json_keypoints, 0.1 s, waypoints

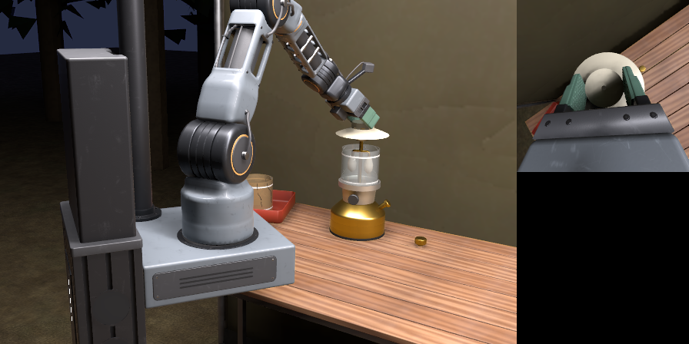R 558 300 314, 76 9 -65, 13 -99 1, 58. Base. Camera -268 -1052 588, 35 90 -26, 93 -36 1
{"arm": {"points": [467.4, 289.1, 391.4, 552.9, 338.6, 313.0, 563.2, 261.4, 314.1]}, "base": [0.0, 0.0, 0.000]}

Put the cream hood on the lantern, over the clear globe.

{"arm": {"points": [467.4, 289.3, 370.2, 553.6, 333.9, 291.9, 562.5, 266.5, 292.9]}}
